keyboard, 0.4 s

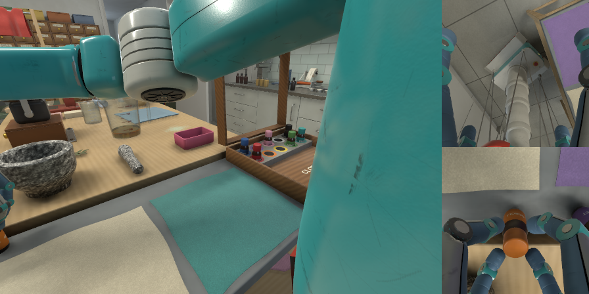R -369 231 230, -2 100 -2, -100 -1 10, 33, tips 0 -23 124, 23 0 124, 0 24 123, -24 0 123. L -378 -17 -250, 0 100 -1, -86 0 52, 126, tips 0 73 123, 73 0 123, 0 -73 123, -73 0 123. Base. Head -60 24. Camera 1151, 0 41 91, 100 0 0

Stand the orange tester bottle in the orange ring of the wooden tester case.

R> x15 thumb 0 8 0 index -7 0 0 middle 0 -6 0 ring 6 0 0
